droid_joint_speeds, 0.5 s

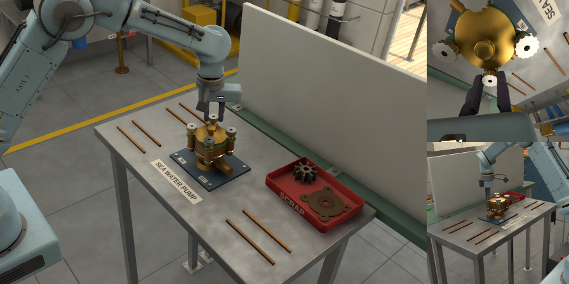R joints 8 34 -7 84 -16 73 -90, 607 -117 119, 0 0 -100, -80 59 0, 25. Torso joints 479. Base. Camera 31 -811 717, 52 60 -60, 78 -63 4

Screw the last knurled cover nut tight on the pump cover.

[-0.35, 0.10, -0.55, -0.09, 0.33, 0.11, 1.85, 0.79, -0.001, 0.000, 0.000, 0.000]
